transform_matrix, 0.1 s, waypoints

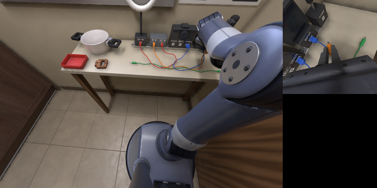R 531 -173 877, 44 -51 -74, -75 -66 0, 11. Base. Camera 8 159 1228, 51 4 -86, 8 -100 0
matrix: 0.491 -0.751 0.442 0.531 -0.555 -0.661 -0.505 -0.173 0.672 0.003 -0.741 0.877; gripper: 0.011
base: 0.000 0.000 0.000

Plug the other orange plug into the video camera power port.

matrix: 0.632 -0.527 0.568 0.545 -0.393 -0.850 -0.351 -0.107 0.668 -0.001 -0.745 0.881; gripper: 0.000
base: 0.000 0.000 -0.001
